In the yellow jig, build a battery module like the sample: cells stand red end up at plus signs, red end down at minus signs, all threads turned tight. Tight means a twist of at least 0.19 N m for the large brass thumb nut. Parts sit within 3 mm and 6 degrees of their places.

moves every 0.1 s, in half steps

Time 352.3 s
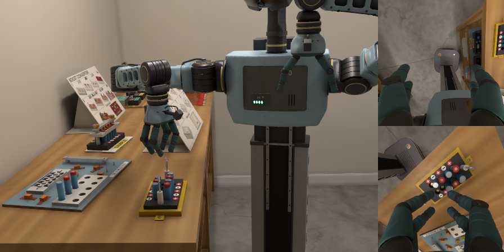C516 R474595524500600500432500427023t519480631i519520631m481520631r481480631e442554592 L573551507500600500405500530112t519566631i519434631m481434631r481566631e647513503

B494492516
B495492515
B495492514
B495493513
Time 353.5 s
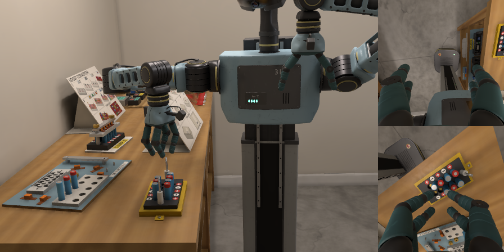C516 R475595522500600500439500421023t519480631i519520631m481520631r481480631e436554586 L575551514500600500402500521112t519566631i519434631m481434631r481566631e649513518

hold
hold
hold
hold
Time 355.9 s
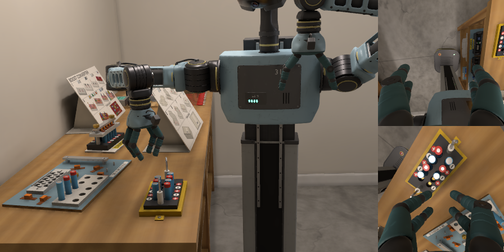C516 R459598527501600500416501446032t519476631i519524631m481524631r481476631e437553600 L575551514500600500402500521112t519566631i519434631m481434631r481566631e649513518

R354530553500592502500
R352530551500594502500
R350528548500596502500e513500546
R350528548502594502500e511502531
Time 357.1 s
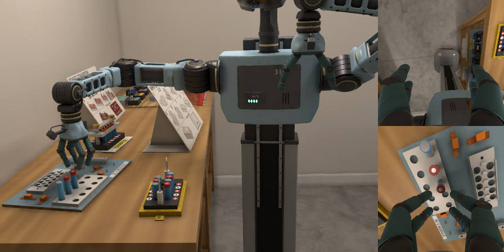C516 R407609543500600500416500554032t519476631i519524631m481524631r481476631e440551612 L575551514500600500402500521112t519566631i519434631m481434631r481566631e649513518

hold
R504498500500500500500
R502510498t500511500i500489500m500489500r500511500
R500528496t500502500i500497500m500496499r500505499
R500536496t500506498i500491498m500490497r500510497
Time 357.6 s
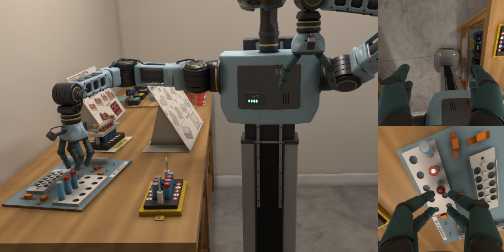C516 R407611543500600500416500554021t519482631i519519631m481518631r481482631e440551612 L575551514500600500402500521112t519566631i519434631m481434631r481566631e649513518

R500528498t500505500i500496500m500495500r500505500
Rt500504501m500497501r500503501
Rt500498501i500502501m500498501r500502501
Rt500501499i500495499m500497499r500503499
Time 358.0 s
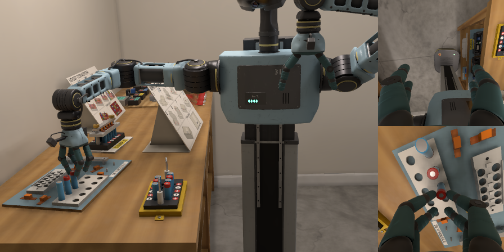C516 R406614542500600500416500554017t519484631i519517631m481514631r481486631e439552611 L575551514500600500402500521112t519566631i519434631m481434631r481566631e649513518

Rt500506497i500489496m500491496r500509496
R502494500t500512495i500482493m500485493r500515493
R502486500
R502476500i500485494m500492497r500508497
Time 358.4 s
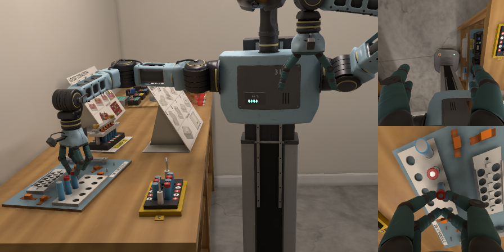C516 R406614542500600500416500554013t519485630i519514630m481506628r481494628e439552611 L575551514500600500402500521112t519566631i519434631m481434631r481566631e649513518

R502466502t500510497
R514458499
R537452496
R568448489500502500500
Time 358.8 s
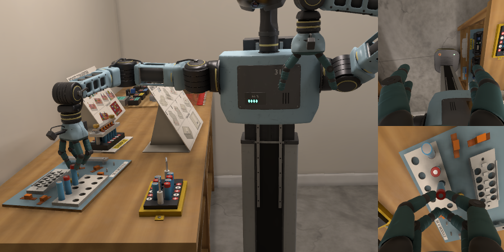C516 R408608542500600500416500554013t519485630i519515630m481506628r481494628e440551612 L575551514500600500402500521112t519566631i519434631m481434631r481566631e649513518

R598444482
R621446477e501502506
R637450474500502500500e498508498
R648458473500504498500
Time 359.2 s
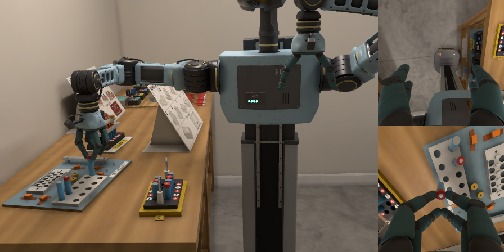C516 R424600538499600500416500555013t519485630i519515630m481506628r481494628e440551613 L575551514500600500402500521112t519566631i519434631m481434631r481566631e649513518

R652464472500504498500
R654470472500504498500
R654476472
R652486474500504498500
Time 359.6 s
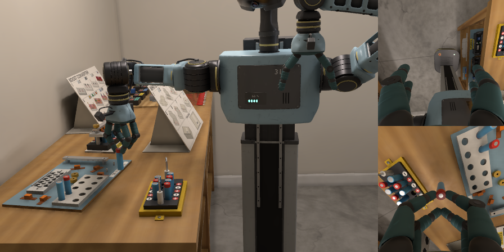C516 R448595534499600500417499557013t519486630i519515630m481506628r481494628e439552609 L575551514500600500402500521112t519566631i519434631m481434631r481566631e649513518

R643496475
R627506479
R606514483500502498500
R578514488
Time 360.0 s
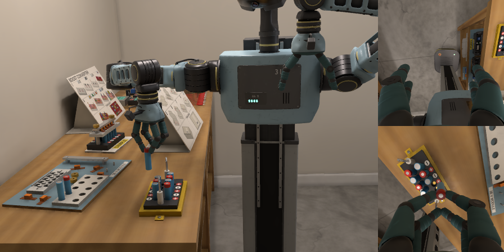C516 R468595530499600500418499558013t519486630i519515630m481506628r481494628e436553598 L575551513500600500402500521112t519566631i519434631m481434631r481566631e649513518

R547510493
hold
hold
hold
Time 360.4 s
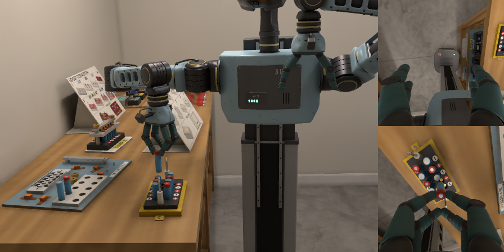C516 R474597529500600500419500558013t519486630i519515630m481506628r481494628e436553594 L575551514500600500402500521112t519566631i519434631m481434631r481566631e649513518

hold
R502516504
R499536506
R499562506
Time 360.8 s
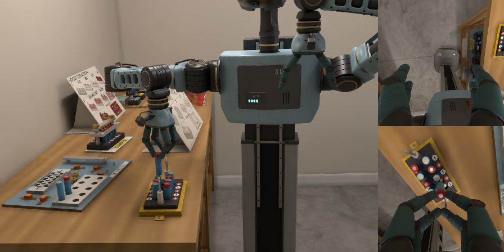C516 R474600529500600500419500558013t519486630i519515630m481506628r481494628e436553594 L575551514500600500402500521112t519566631i519434631m481434631r481566631e649513518

R499576506
R502568504
R502552502
R502538502
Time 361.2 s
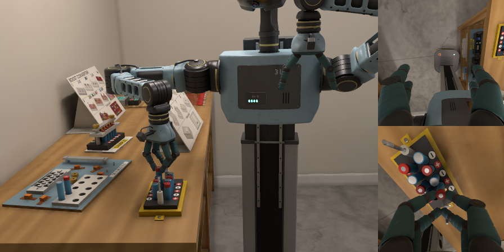C516 R474611529500600500419500558013t519486630i519515630m481506628r481494628e436554595 L575551514500600500402500521112t519566631i519434631m481434631r481566631e649513518

R502532502
R502522502
hold
hold
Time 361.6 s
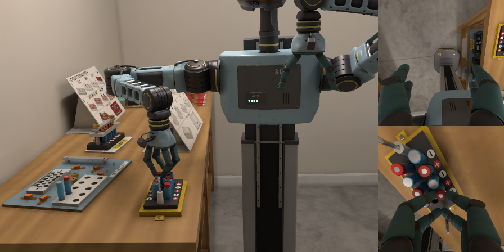C516 R474614529500600500419500558013t519486630i519515630m481506628r481494628e436555596 L575551514500600500402500521112t519566631i519434631m481434631r481566631e649513518

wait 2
Rt500505498i500492497m500496498r500504498
R502496500t501500500i500499500m500501500r500500501
Rt500498500i500502500m500502500r500498500
R502492500t500496500i500504500m500504500r500496500
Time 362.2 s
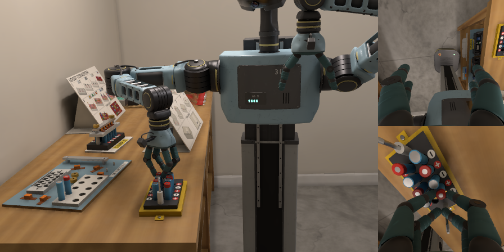C516 R474614529500600500419500558017t519483631i519517631m481508628r481493629e436555595 L575551514500600500402500521112t519566631i519434631m481434631r481566631e649513518

R502476502
R498458502500502500500
R478450500500508500500m500506501r500493501
R452454495500514500500m500507502r500492502
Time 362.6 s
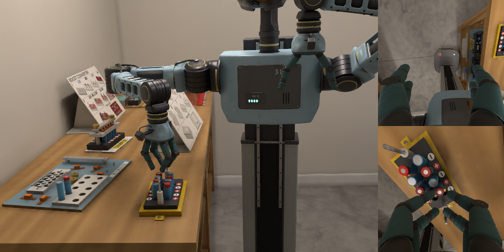C516 R472608529500600500420500560022t519481631i519519631m481513629r481487629e436554596 L575551514500600500402500521112t519566631i519434631m481434631r481566631e649513518

R418460491500524500500m500507502r500493502
R393466489500532500500m500505502r500495502
R371474486500540500500
R359482485500544500500m500502501
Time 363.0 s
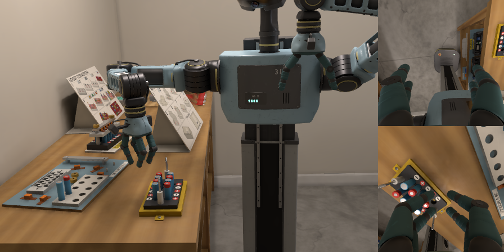C516 R455603527501600500432501573022t519481631i519519631m481518631r481482631e437553601 L575551514500600500402500521112t519566631i519434631m481434631r481566631e649513518

R351490482500546502500
R347496482500546502500r500499500
R345502482500546502500
R345510482500546502500
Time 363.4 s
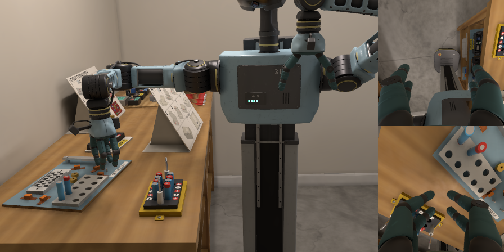C516 R431602523502600500452501588022t519481631i519519631m481519631r481481631e437553600 L575551514500600500402500521112t519566631i519434631m481434631r481566631e649513518

R353520482500544504500
R363528485500542504500
R385532488500534504500
R409532490500528504500
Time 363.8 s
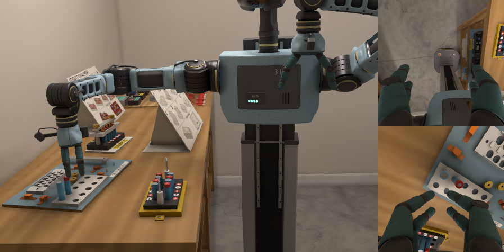C516 R409607521502600500472500596022t519481631i519519631m481519631r481481631e436555593 L575551514500600500402500521112t519566631i519434631m481434631r481566631e649513518

R444524494
hold
hold
hold
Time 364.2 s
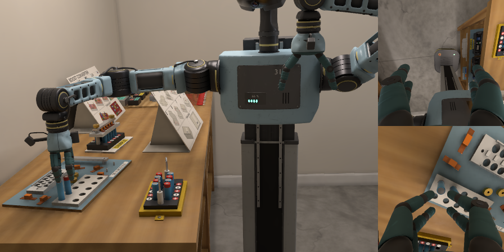C516 R404609520500600500477500597022t519481631i519519631m481519631r481481631e436556590 L575551514500600500402500521112t519566631i519434631m481434631r481566631e649513518

hold
hold
R500518502500502500500t500497501i500502501m500503500r500498500
R500534502
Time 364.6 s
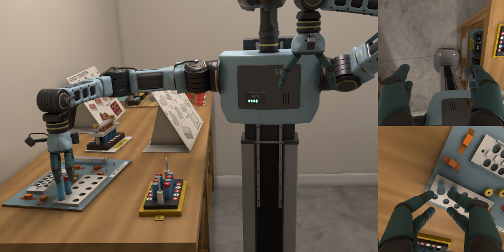C516 R404611520500600500478500598024t519480631i519520631m481520631r481480631e436556590 L575551514500600500402500521112t519566631i519434631m481434631r481566631e649513518

R500534502t500498500i500502500
hold
hold
hold
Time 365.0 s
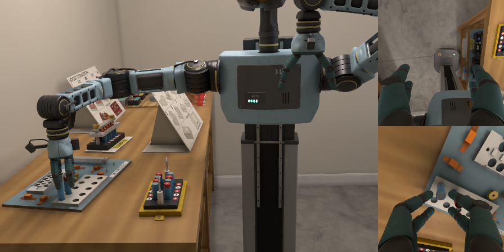C516 R403614520500600500478500598026t519478631i519521631m481522631r481479631e436557590 L575551514500600500402500521112t519566631i519434631m481434631r481566631e649513518

hold
R504498500t500504500i500495500m500495500r500505500
R506498501
Rt500504500m500495500r500505500
Rt500504500i500495500m500495500r500505500
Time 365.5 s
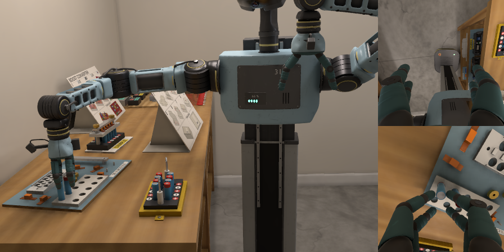C516 R404614520500600500478500598018t519483631i519517631m481517631r481484631e436557590 L575551514500600500402500521112t519566631i519434631m481434631r481566631e649513518

R504498502500498500500t500504500m500496500
Rt500501500i500497499m500497499r500503499
Rt500505498i500492497m500492497r500508497
Rt500508496i500486494m500487494r500513494
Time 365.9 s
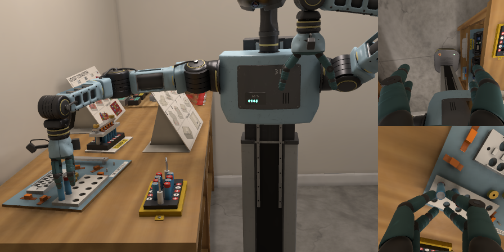C516 R404614520500600500477500597014t519485631i519515631m481511630r481490630e436557590 L575551514500600500402500521112t519566631i519434631m481434631r481566631e649513518

R502490500t500510496i500485493m500487494r500513494
R502482500i500484494m500490496r500510496
R502470500t500510497i500484494
R508460503500498502500
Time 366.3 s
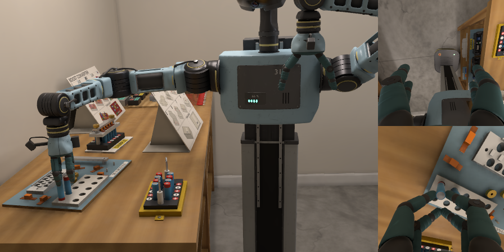C516 R404612520500600500477500597013t519485630i519514631m481506628r481494628e436557590 L575551514500600500402500521112t519566631i519434631m481434631r481566631e649513518

R527444509500486502500
R553434516500468500500
R586424525500446500500
R611420532500430500500
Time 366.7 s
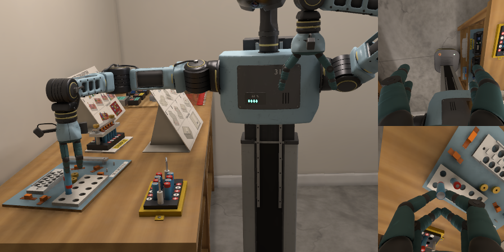C516 R412602522500600500460500592013t519485630i519514631m481506628r481494628e436554594 L575551514500600500402500521112t519566631i519434631m481434631r481566631e649513518

R631428538500416500500
R642440541502406498500
R648454542502402498500
R651464540502398498500
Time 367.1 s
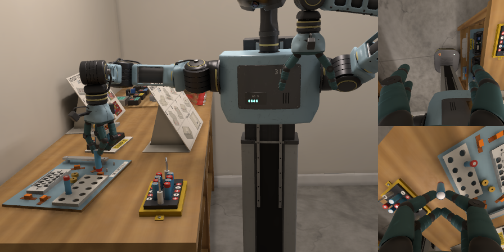C516 R434592528499600499421499561013t519485630i519514631m481506628r481494628e437551603 L575551514500600500402500521112t519566631i519434631m481434631r481566631e649513518

R651476538502398498500
R649486536502398498500
R643504533502404498500
R632520530502410496500
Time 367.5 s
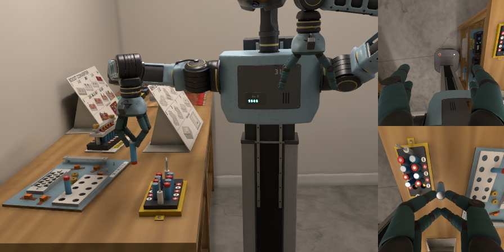C516 R457591533498600500401498511013t519485630i519514631m481506628r481494628e438550606 L575551514500600500402500521112t519566631i519434631m481434631r481566631e649513518

R612534524502424496500
R588538519500440496500
R557530514500462498500
R531516507500480498500
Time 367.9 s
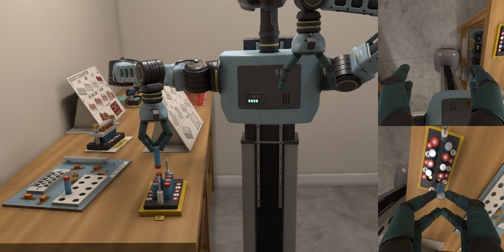C516 R470596536499600500402499480013t519485630i519514631m481506628r481494628e438550604 L575551514500600500402500521112t519566631i519434631m481434631r481566631e649513518

hold
hold
hold
hold
R502516504
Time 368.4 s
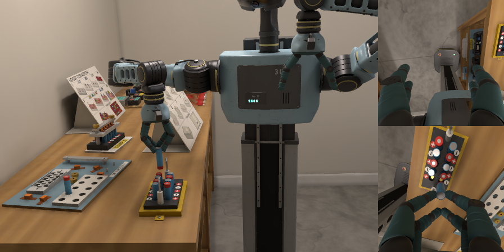C516 R471597536500600500402500478013t519485630i519514631m481506628r481494628e437550604 L575551514500600500402500521112t519566631i519434631m481434631r481566631e649513518

R500538504
R500564504
R500576504
R502568504
